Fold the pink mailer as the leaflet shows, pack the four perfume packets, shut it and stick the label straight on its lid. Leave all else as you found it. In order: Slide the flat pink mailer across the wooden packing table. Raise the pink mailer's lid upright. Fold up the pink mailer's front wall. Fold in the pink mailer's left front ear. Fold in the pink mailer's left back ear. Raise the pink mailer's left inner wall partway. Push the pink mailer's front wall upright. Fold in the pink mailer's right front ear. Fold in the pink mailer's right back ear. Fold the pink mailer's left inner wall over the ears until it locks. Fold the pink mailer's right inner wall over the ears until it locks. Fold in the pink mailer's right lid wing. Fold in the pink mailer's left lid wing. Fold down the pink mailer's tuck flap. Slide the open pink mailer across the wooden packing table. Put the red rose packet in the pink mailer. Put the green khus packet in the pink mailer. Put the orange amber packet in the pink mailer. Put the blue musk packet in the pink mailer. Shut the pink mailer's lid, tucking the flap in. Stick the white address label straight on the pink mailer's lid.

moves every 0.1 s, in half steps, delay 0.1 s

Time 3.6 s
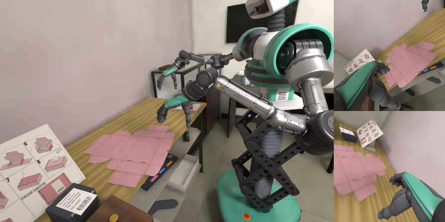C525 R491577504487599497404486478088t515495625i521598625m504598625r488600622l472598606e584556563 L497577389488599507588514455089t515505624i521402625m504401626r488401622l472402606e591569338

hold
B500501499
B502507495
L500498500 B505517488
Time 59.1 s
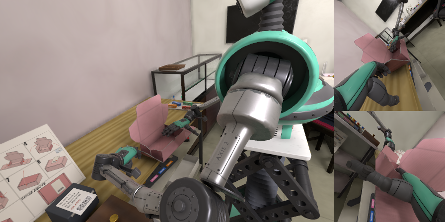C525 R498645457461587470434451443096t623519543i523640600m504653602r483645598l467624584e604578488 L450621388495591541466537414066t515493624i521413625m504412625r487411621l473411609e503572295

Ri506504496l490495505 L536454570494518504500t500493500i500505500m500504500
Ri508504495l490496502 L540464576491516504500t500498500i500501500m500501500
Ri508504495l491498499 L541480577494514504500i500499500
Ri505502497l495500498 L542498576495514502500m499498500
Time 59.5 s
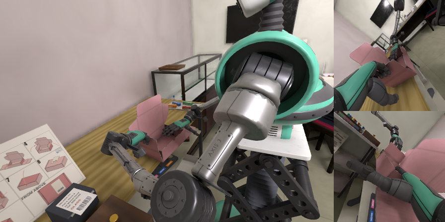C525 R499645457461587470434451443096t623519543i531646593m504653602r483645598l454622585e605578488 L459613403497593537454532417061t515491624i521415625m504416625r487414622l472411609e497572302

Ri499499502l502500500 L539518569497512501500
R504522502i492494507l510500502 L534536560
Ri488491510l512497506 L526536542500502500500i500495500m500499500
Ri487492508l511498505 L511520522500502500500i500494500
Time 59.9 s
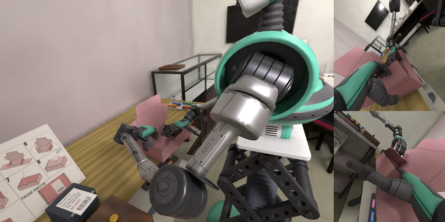C525 R499645457462587469433451444096t623519543i525642599m504653602r483645598l462624583e604578488 L466618415499593536450530419061t515492624i521418625m503414625r487414622l472411609e497577310

Ri492494505 Li500494500m501500500
Ri500500501l502495507 Li500495500
Ri510506494l495491509 Li500496500
Ri514511487l490492508
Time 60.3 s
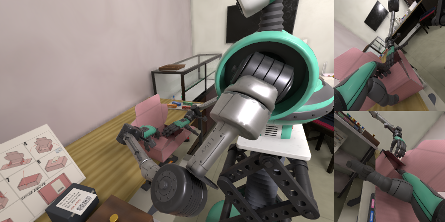C525 R498645457461587470434451443096t623519543i522640601m504653602r483645598l465624585e604578488 L466619416499593536449531420064t515492624i521413625m504414625r487414622l472411609e497578311

Ri514507490l489498500
Ri513506489l488502495
Ri506501498l493503495
Ri495496506l501504495 Li501500500
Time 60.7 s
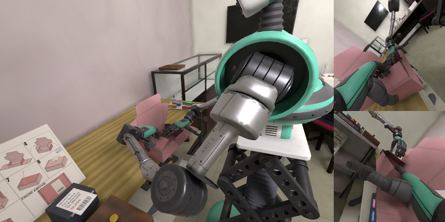C525 R499646457463587468433451444096t623519543i538650587m504653602r483645598l451621585e604578488 L466619416499593536449531420064t515492624i520412625m504414625r487414622l472411609e497578311

R501516503501500498500i485490514l510506494 L498516508t500494500i501505500m500505500r500505500l500505500
R500514504504498502500i486489514l510505494 L496538521497500501500
R496510507506498505500i486488511l510503496 L494554526494500504500i500506500m500505500r500505500l500504500
R496506507506498505500i490491507l503498503 L489554521490500506500t500496500i499506500m500505500r500505500l500504500
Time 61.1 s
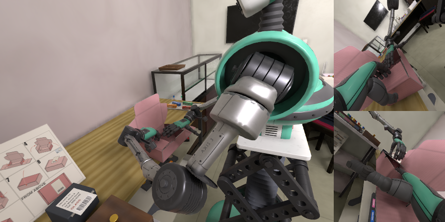C525 R498645457461587471434451442096t623519543i521638603m504653602r483645598l463627580e605578488 L466625419498594534449529419054t515487624i521416625m504419625r487418622l473417609e497580315

R498504508508500506500i496499501l498497505 L490546515487500509500t500496500i500505500r500505500l500504500
R496502507508500506500i507507494 L487534512486500511500i500499500m500499500r500505500l500504500e485494524
R497500505506500505500i514512488l497498502 L487524512485502512500t499497500i500498500r500505500l500504500
Ri514511486 L487520512483502511500t500494499i500505500m500502500r500502500
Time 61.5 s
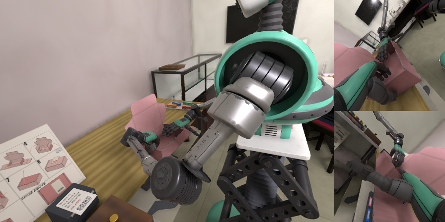C525 R498645459458587475437452440096t623519543i524642598m504653602r483645598l461623585e606578488 L463633421492597525446517417050t515483624i521417625m504419625r487424622l473422609e494579321

Ri515509485 L489518508486502511500
R497500501 L495512502489500512500m500504500r500502500
Ri501499502 L498506499494500512500t500494500i500504500m500503500l500502500
Ri490497507 Lt500494500i500504500m500503500
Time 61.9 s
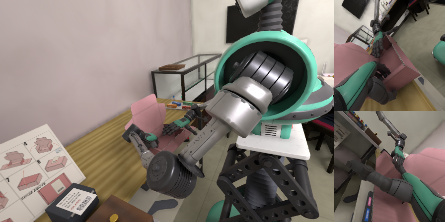C525 R498645459457587475437452439096t623519543i538650586m504653602r483645598l460623585e606578488 L461636422484597517445505417041t515479624i521423625m504423625r487426622l473424609e493578323

Ri486497507 Lt500493500i500505500m500503500r500502500l500503500
R500500500i486494509 L500500500t500491498i499506499m500504499l500503500
Ri486490511 Lt500490498i499507499m500504499r500502499l500503500
Ri492490511 L500500500501500503500t501489498i500507499m500504500r500502499l500503500
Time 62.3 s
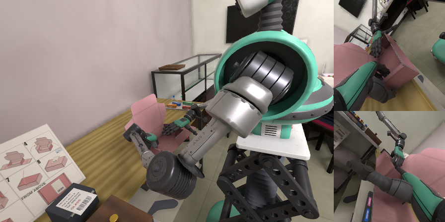C525 R498645459457587475437452440096t623519543i519643598m504653602r483645598l460623585e606578488 L461636422483597516445505417033t515474623i521426625m504427624r488428622l473428609e493578323

R497500501i501496504 L500500500499500511500t501490498i500507499m500504500
R496500500i513504495 L500502500501500516500t501489498i500508499m500504500l500502500
Ri514505495 L499502497505500516500t501489497i500508499m500505499l500503500
R498498499i514505494 L498502495508500511500t501489497i500508499m500505499r500501500l500503500
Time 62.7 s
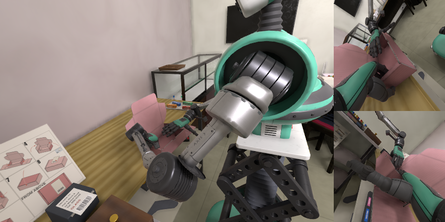C525 R497645459457587475437451440096t623519543i527640601m504653602r483645598l460623585e605578488 L461636421474595517445500417021t515467623i521432625m505432624r488430621l473431609e494578320

R500494500i512504494 L496500494507500504500t501489497i500508498m500504499l500503500
R500492500i505504493 L496498494505502498500t501489497i500508498m500504499l500503500
R500492500i495505494 L494496495506502496500t501490497i499509498m500505499r500501500l500503500
R500494500i491503497 L494498495506502496500t501491497i499509498m500505499
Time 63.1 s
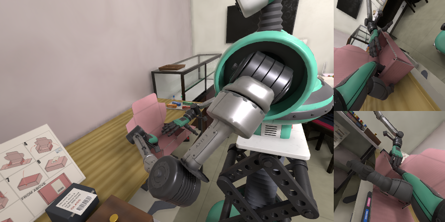C525 R497643459457587475437452439096t623519543i535644595m504653602r483645598l460623585e606577488 L460636420474594522444504417010t516461621i521437624m505436624r488431621l473434609e495579318

R500492500i493502498 L495498493507500495500t501491497i499509498m500505499r500501500l500502500
Ri496500500 L497496492507500495500t501489496i500510497m500506499r500501500l500502500
R500496500 L496496491505500496500t502487496i500510497r500502500l500502500
L495496493504500497500t502486495i500511497m500506498l500502499
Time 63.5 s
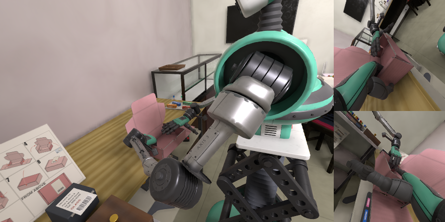C525 R497642459457587475437452440096t623519543i527644597m504653602r483645598l460623585e606577489 L459635419477594527444509418006t515460621i521439624m504438624r488432621l473436610e495579316

Ri500502497 Lt502485494i499512496m500507497r500502500l500503499
L500498500t501484494i499514495m500508497r500502500
Lt501484493m500508497r500502500l500501500
Ri500503496 Lt501482493i500515495m500508497r500502500
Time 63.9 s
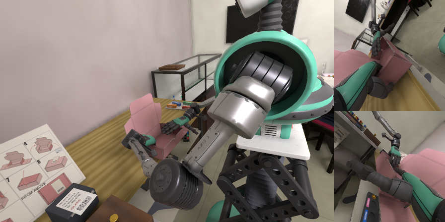C525 R497642459457587475437452440096t623519543i527643598m504653602r483645598l460623585e606577489 L459635418477593527444510418004t516458621i520439624m504439624r488435621l473438609e496579316

Lt501482492i500516494m500509497r500502500
Lt502481491r500502500l500501500
Ri500502498 L503498499t502479490i499518493m501510496r500502500
R503498499 L504496500t502478490r500503500
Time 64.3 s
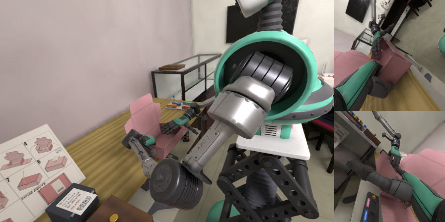C525 R497642459457587475437452440096t623519543i527645595m504653602r483645598l460623585e606577489 L459635418477593527444511418003t516458622i522440625m504440625r488437621l473438609e496579316

Ri500500499 Lt502477489i498519492m501511495l501502500
Ri500498502 Lt502476488i498520492r500503499
R500500500 L501500498t502475487i499521491m500512494r500503499
hold
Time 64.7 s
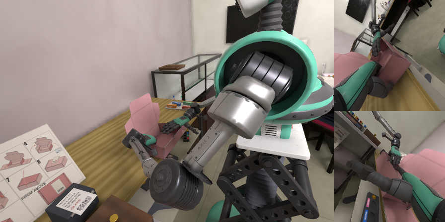C525 R497642459457587475437451440096t623519543i527644596m504653602r483645598l460623585e606576489 L459635418477593527444510418003t516458622i519440625m504441625r488440620l473440609e496579316

Lt502473486i501522490m501512494l499501500
L493500505504502506500t501476489i501521492m501511495
L477504515511506519500t500481491i499517493m501510495
L470508519518508527500t499482493i496514494m500509496r500501500l500502499
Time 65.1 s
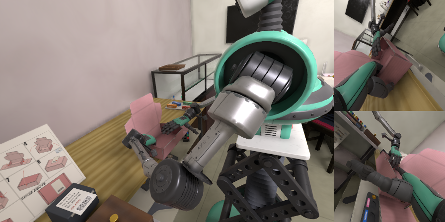C525 R497642459457587475437452440096t623519543i527644597m504653602r483645598l460623585e606576489 L457635420472591531442509419003t516459622i523441625m505441625r487440620l472440609e496579316

L478510513523508530500t498484494i497513495m500508497l501502499
L488516505525508531500t499486494i499512495
L498522499526510529500t499486495i500511496m500507497l501500500
L502520496521508524500t499487495
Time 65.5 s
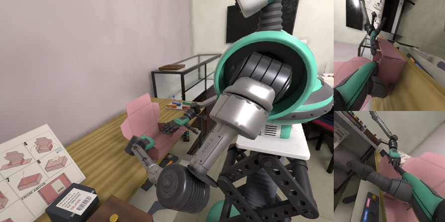C525 R497642459457587475437451440096t623519543i527644597m504653602r483645598l460623585e606576489 L453637422456576547435509425004t515461623i521441625m504442625r487441621l473440609e501583315

L502520496i499510497l500499500
Lt502483493i499509497m500504498l499500500
Ll499500500
L500522496504502506500
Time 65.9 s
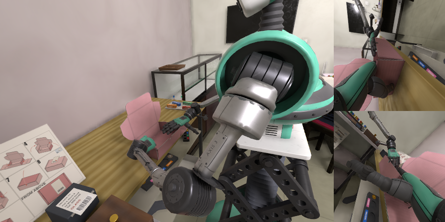C525 R498642459457587475437451440096t623519543i527644597m504653602r483645598l460623585e606576489 L453637422455574550434510426004t516460623i521441625m504441625r487441621l473440609e502583314

hold
hold
L502528496t501485494
L502534496
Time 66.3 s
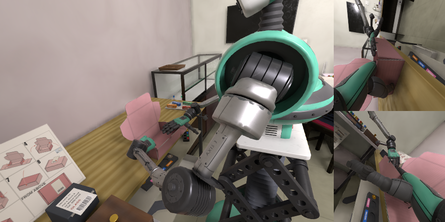C525 R498642459457587475437451440096t623519543i527644597m504653602r483645598l460623585e606576489 L453637422455574550434510425004t516460623i521441625m504441625r487441621l473440609e502583314

L502536496
hold
hold
R496468500 L502522496
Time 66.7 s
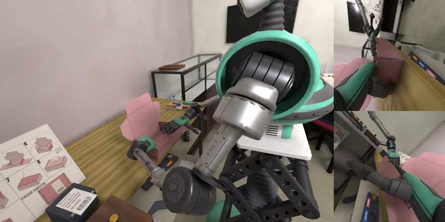C525 R498642459457587475437451439096t623519543i527644597m504653602r483645598l460623585e606576489 L453637422455575549434510425004t516460623i521441625m504441625r487441621l472440609e502584315

R496434503501500498500 L505510496
R503424508502506496500 L513502491
R512432513501514494500 L522496487
R518440518503522490500e524428537 L526496484505500507500
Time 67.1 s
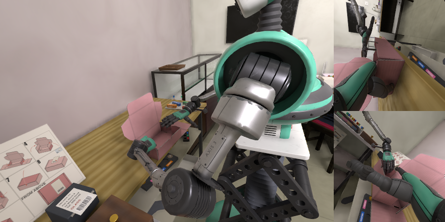C525 R499628461458588478433454442096t623519543i527644597m504653602r483645598l460623585e610567495 L455636421454574550433509426004t516460623i521441625m504441625r487440621l472439609e503583311

R519450521504526488500e518420536 L524498488
R519458521503526490500 L519500489
R517464520501522489500 L515502492502498501500
R513472514500518491500 L512500495
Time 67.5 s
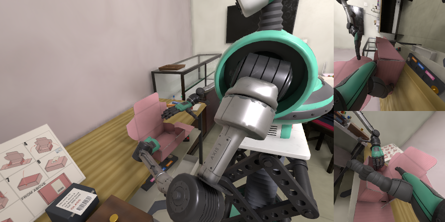C525 R503619466463592488420461455096t623519543i527644597m504653602r483645598l460623585e614551502 L459636419452572550434508425005t515460623i521441625m504441625r487440621l472439609e505583307

R506484505
hold
hold
hold
hold
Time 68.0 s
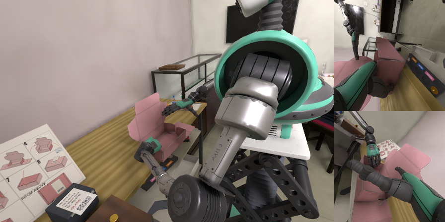C525 R504617467464593489417463458096t623519543i527644597m504653602r483645598l460623585e614548502 L460636418452572550434508425004t515460623i521441625m504441625r487440621l472439609e505582307

hold
L498500499
hold
hold
hold
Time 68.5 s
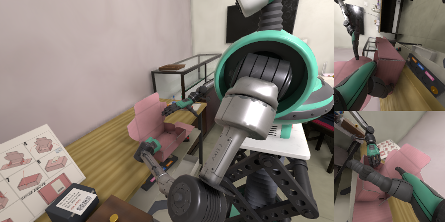C525 R504617467464593489417463458096t623519543i527644597m504653602r483645598l460623585e614548502 L460636418452572550434509425004t515460623i521441625m504441625r487440621l472439609e505582307

Rt497494512i499496505m500498502
Rt482481540i497485515m500489510r501496505l501499502
Rt457473560i496476521m500475518r502486513l503497504
Rt430476559i496470520m500463518r503478517l506491510
Rt416489539m500469512r504471517l509485514
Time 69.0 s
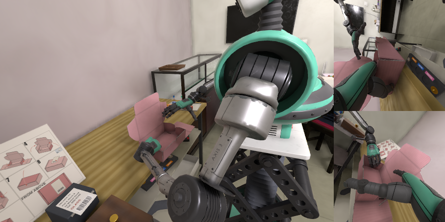C525 R504617467464593489417463458096t593494595i523625615m504634618r484635608l462621588e614548502 L460636418452572550434509425004t515460623i521441625m504441625r487440621l472439609e505582307

Ri499487506r503479510l508488511
Rm500491501r501486505l505494505
Rr500494502l503495503
Rt493500500
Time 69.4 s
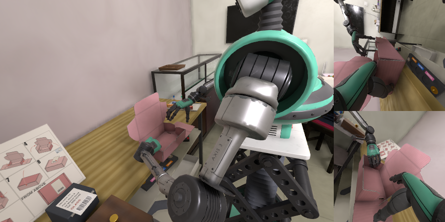C525 R504617466464593489417463458096t521488623i521605624m504607625r487608621l471608600e614548502 L460636418452572550434509425004t515460623i521441625m504441625r487440621l472439609e505582307

Rt495500500
R501502507497504496500t496510501i500496501m500496500r500496500l500497502
R502510526492518485500t499516501i500491501m500491500r500491500l500494504
R505518543487532473500t500511501i500487501m500488500r500489500l500492504
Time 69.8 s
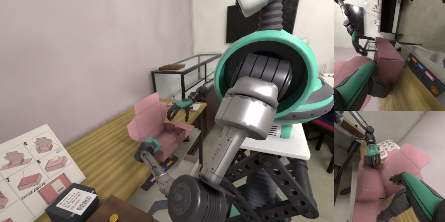C525 R504617468466593489415464461094t515494624i521602625m504604625r487604622l472603603e614547503 L460636418452572550434509425004t515460623i521441625m504441625r487440621l472439609e505582307

R503522551485538468500t500506500i500490500m500488500r500489500l501493503
R503532547485536468500t500509500i500498500m500498500r500494500l500495502
R498560530489526477500t500502500m500499500r500500499l500498501
R492576503493516487500i500498500m500498500r500498500
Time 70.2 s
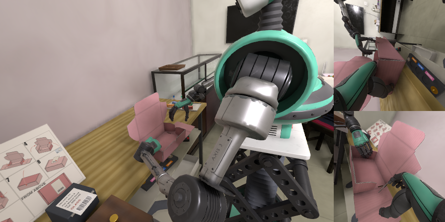C525 R505624478484598486402482487071t515506624i521592626m504593625r487592622l473591609e611550502 L460636418452572550434508425004t515460623i521441625m504441625r487440621l472439609e505582307

R488554467498512495500
R482520439501512498500
R472502432500516500500m500499500
R459498439500522500500
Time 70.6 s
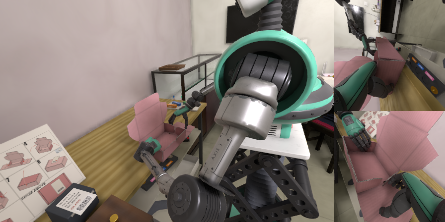C525 R502634469487598485401487497071t515504624i521589626m504590625r487591622l473591608e607561499 L460636418452572550434508425004t515460623i521441625m504441625r487440621l472439609e505582307

R446498452502526501500
R445498467501526503500
R468498484
R500500500500500500500
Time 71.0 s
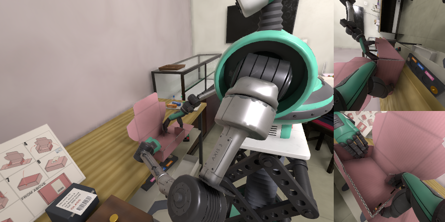C525 R492633460484598488402486515071t515504624i521589626m504590625r487590622l473591608e601572493 L459636418452572550435509425004t516460623i521441625m504441625r487441621l472440609e505582307

R538500526500482500500 L501500503
R562500550500470500500
R563500570500470500500
R546500573500480500500
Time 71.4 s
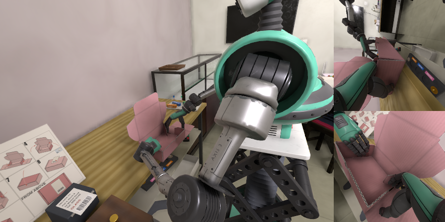C525 R500633467486598486401486501071t515504624i521589626m504590625r487590622l473591608e608560499 L459636418452572550434508425004t516460623i521441625m504441625r487440621l472440609e505582307

R524500546
hold
hold
R500498500
